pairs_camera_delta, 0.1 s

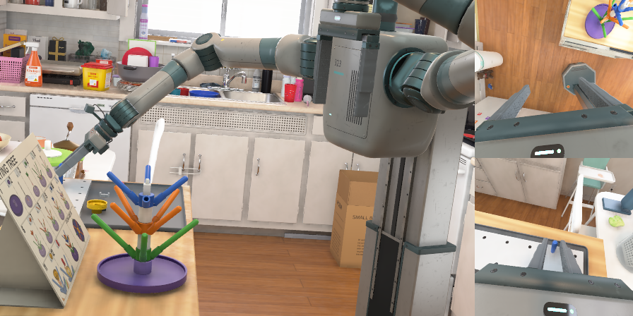R -535 37 2206, -75 66 2, -18 -23 96, 32. L 185 -99 1325, -8 97 22, -42 -23 88, 128. Camera 1519, 9 -97 -22

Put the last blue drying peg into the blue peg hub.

R: position x=-4 y=+3 z=+0 rotation rx=+0.1 ry=+0.0 rz=+0.1 | L: position x=+1 y=+0 z=+0 rotation rx=+0.0 ry=+0.0 rz=+0.1
